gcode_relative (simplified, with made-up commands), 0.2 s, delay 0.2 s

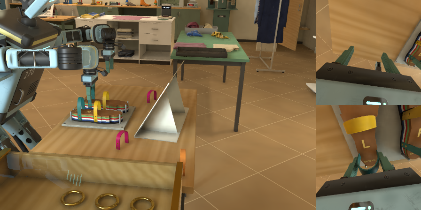R 371 70 81, -2 0 -100, 1 -100 0, 57. L 401 348 157, 1 -1 -100, 2 -100 1, 81. Base. Camera 902 -1459 636, -11 93 -35, 99 12 2

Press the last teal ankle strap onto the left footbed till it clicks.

T1 G91 G1 X0.4 Y0.4 Z-5.8 A0.0 B0.0 C0.0 S43.6
